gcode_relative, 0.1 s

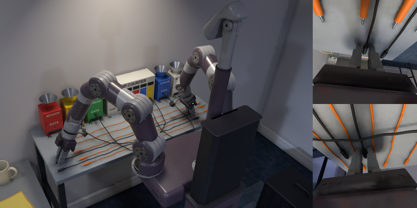R 401 -323 819, -1 -40 -91, 100 1 -1, 17. L 396 441 818, -1 40 -92, -100 -1 1, 20. Base. Camera -717 739 1907, 67 -48 -57, -55 -83 7

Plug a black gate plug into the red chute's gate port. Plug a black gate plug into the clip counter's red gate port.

G4 P0
